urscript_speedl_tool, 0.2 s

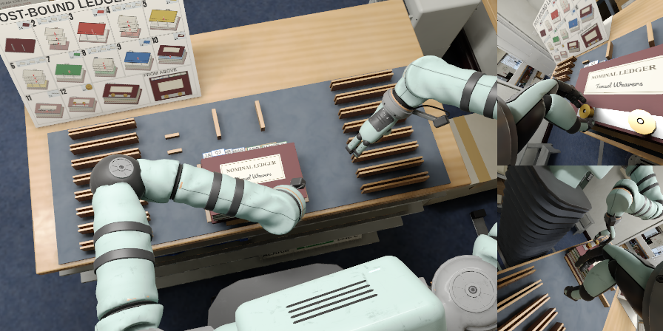R 259 972 383, 0 100 0, -84 0 -54, 40, tips 12 13 104, 20 65 105, 5 65 105. L -11 1034 275, 0 100 0, 85 0 -52, 31, tips 13 -18 104, 20 -61 105, 5 -61 105. Base. Camera 1132, 1 95 33, 100 -1 0

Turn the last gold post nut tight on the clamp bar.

speedl(in_tool([0.000, -0.002, 0.001, 0.00, 0.00, 0.00]), a=5) # right
rq_move(129) # right
set_thumb([0.000, 0.000, 0.000]) # right
set_index([0.000, 0.000, 0.000]) # right
set_middle([0.000, 0.000, 0.000]) # right
speedl(in_tool([0.000, 0.000, 0.000, 0.00, 0.00, -2.08]), a=5) # left
rq_move(158) # left
set_thumb([0.000, 0.000, 0.000]) # left
set_index([0.000, 0.000, 0.000]) # left
set_middle([0.000, 0.000, 0.000]) # left
set_base([0.000, 0.000, 0.00])
